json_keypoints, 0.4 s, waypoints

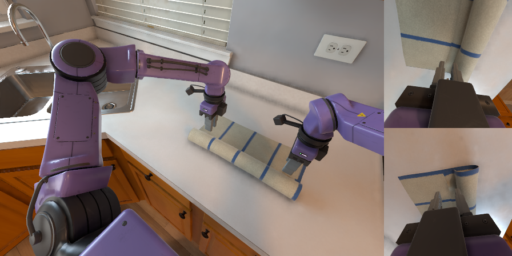R 526 -21 57, 0 0 -100, -100 -1 0, 35. L 523 271 57, 0 0 -100, -100 -1 0, 19. Base. Camera 115 50 509, 56 43 -71, 61 -79 0
{"right": {"points": [526.5, -21.3, 176.9, 553.7, -21.0, 56.8, 498.5, -21.5, 57.0]}, "left": {"points": [522.9, 271.6, 177.0, 503.6, 271.2, 56.9, 542.8, 271.6, 57.0]}, "base": [0.0, 0.0, 0.000]}

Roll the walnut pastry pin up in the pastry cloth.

{"right": {"points": [490.3, -73.2, 216.9, 536.2, -73.2, 97.1, 445.0, -74.0, 96.8]}, "left": {"points": [485.5, 204.6, 197.0, 464.8, 205.0, 76.9, 507.0, 205.1, 77.0]}, "base": [0.1, 0.0, 0.001]}
